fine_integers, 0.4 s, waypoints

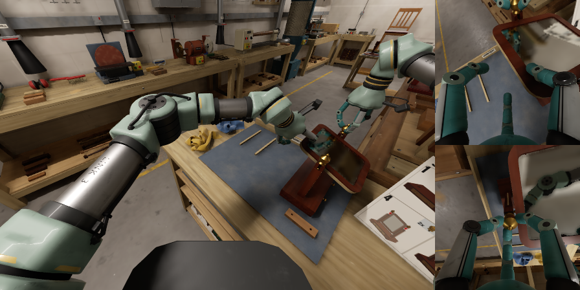R 585 -489 273, 1 -1 -100, -5 100 -1, 20, tips 0 -15 146, 21 12 147, -13 7 145. L 553 -302 260, 35 -67 -65, -81 -56 15, 74, tips 0 45 146, 39 -22 147, -39 -22 147. Base. Head 0 41. Camera 112 -4 601, 75 0 -66, 0 -100 0
58504,-48938,27341,-770,31300,-205,1965,0,-1508,14635,2072,1172,14677,-1265,725,14544,55303,-30214,26034,22290,-10746,9029,7355,0,4488,14644,3876,-2232,14662,-3883,-2218,14682,0,0,0,-7,7194

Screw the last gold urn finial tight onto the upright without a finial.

58480,-48789,27368,3950,31067,-214,532,0,-63,13900,4,20,13606,329,-88,13544,55322,-30185,26014,22295,-10747,9039,7406,0,4435,14639,3919,-2234,14662,-3860,-2298,14676,-9,-22,9,-1,7194
